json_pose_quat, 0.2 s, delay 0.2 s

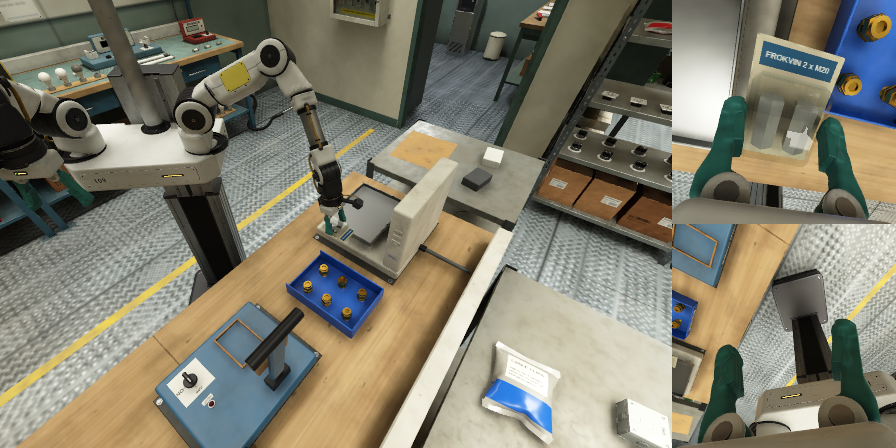R 464 27 1359, 0 0 -100, 0 -100 0, 72. L 263 556 1025, 12 12 -99, 71 -70 0, 57. Camera 938 459 1727, -69 10 -72, 13 99 1
{"right": {"position": [0.464, 0.027, 1.359], "rotation": [0.000, 1.000, 0.000, -0.001], "gripper": 0.072}, "left": {"position": [0.263, 0.556, 1.025], "rotation": [0.031, -0.920, -0.383, -0.077], "gripper": 0.057}}

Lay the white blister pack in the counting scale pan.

{"right": {"rotation": [0.000, 1.000, 0.000, 0.000]}, "left": {"position": [0.190, 0.628, 1.017], "rotation": [0.033, -0.920, -0.383, -0.080], "gripper": 0.051}}
